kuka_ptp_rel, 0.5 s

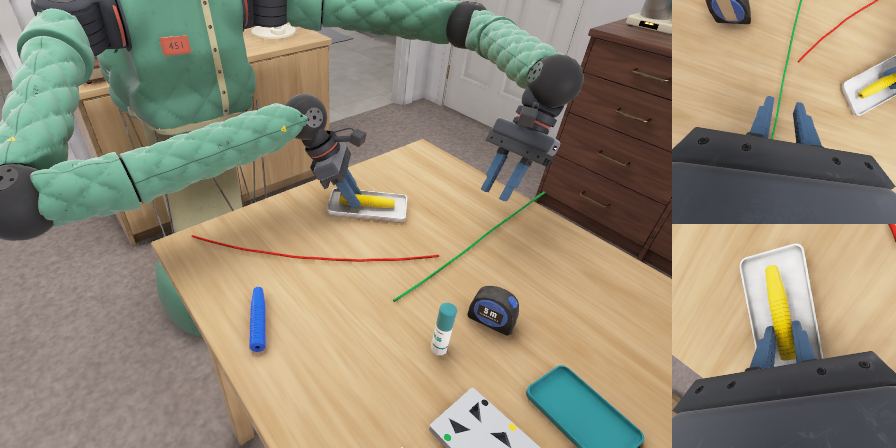R joints 76 23 -87 117 56 -72 46, 656 158 24, 33 38 -87, 76 -65 0, 24. L joints 81 54 -76 87 106 -75 -50, 882 322 117, 8 -50 -86, -99 -17 0, 29. Torso joints 540. Camera 1307 -291 589, -66 41 -63, 52 85 0

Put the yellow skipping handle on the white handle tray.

R: PTP_REL {A1 0.37, A2 -0.01, A3 0.37, A4 0.15, A5 0.57, A6 -0.38, A7 -0.02}
R: GRIP(43.5)
